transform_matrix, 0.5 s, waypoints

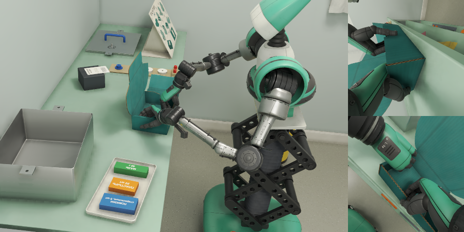R 444 14 860, -24 -3 -97, 95 20 -24, 0, tips 20 42 123, 21 55 124, 4 51 123, -12 49 121, -28 52 110. L 558 117 848, 78 -4 -62, 6 100 1, 5, tips 12 -35 123, 21 -55 125, 4 -56 125, -13 -56 122, -27 -55 109. Base. Camera 387 1567 1814, 3 -85 -53, -99 -8 7
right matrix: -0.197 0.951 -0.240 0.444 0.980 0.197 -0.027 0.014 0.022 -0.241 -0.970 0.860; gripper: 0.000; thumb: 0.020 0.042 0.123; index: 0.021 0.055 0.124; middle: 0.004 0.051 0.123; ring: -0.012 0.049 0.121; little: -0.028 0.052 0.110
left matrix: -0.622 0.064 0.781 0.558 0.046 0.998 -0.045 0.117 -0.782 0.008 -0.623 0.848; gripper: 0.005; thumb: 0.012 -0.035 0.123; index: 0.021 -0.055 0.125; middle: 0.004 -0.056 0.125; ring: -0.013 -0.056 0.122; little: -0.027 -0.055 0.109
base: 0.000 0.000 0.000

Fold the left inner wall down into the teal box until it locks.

right matrix: -0.197 0.951 -0.240 0.448 0.980 0.197 -0.027 0.015 0.022 -0.240 -0.970 0.859; thumb: 0.021 0.076 0.102; index: 0.019 0.034 0.114; middle: 0.004 0.043 0.119; ring: -0.012 0.050 0.121
left matrix: -0.584 0.074 0.809 0.564 0.047 0.997 -0.057 0.122 -0.811 0.005 -0.586 0.832; gripper: 0.000; thumb: 0.016 -0.044 0.121; index: 0.021 -0.048 0.123; middle: 0.005 -0.052 0.123; ring: -0.013 -0.052 0.120; little: -0.028 -0.053 0.109
